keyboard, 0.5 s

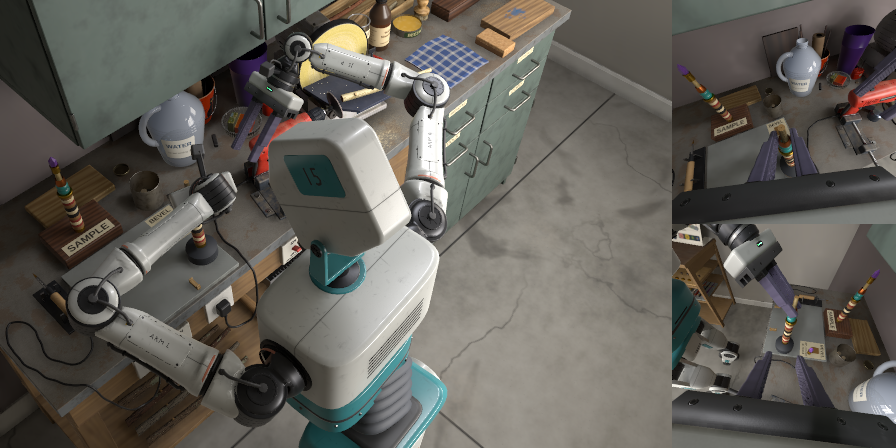R -178 1179 1161, -46 74 -48, -73 0 69, 44. L -297 1207 1053, -37 70 61, 86 0 52, 22. Base. Camera 1436, 2 78 63, 100 -2 0

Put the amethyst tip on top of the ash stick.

L> d10 r3 s19 z15
